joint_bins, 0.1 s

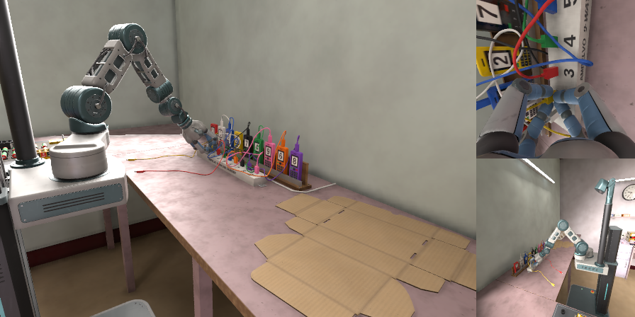R joints -69 49 33 122 15 -14 -113, 604 243 49, 67 -2 -74, -49 74 -46, 9, tips 0 -19 155, 7 0 152, 0 9 152, -19 0 156. Torso joints 573. Base. Camera -42 -921 416, 54 79 -30, 83 -56 1

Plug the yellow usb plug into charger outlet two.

128 128 127 129 128 128 128 0 128 128 128 128 128 128 128 128 128 128 128 128 128 128 128 128
